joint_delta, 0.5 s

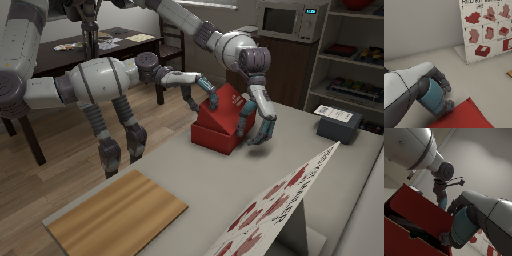R joints 63 41 -69 117 -12 -61 73, 741 -43 134, 60 9 -79, 77 17 61, 48, tips 23 24 153, 30 93 155, 5 92 154. L joints 76 18 -54 65 55 -63 42, 893 -16 65, -21 -41 -89, -98 5 21, 25, tips 21 -36 153, 30 -82 154, 6 -82 154. Torso joints 517. Base. Camera 1247 -659 565, -57 61 -54, 74 67 -2

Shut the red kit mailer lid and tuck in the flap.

R487504499493475520512501t500501500i500500500m500500500 L500500500500499501500504t500504501i500500500
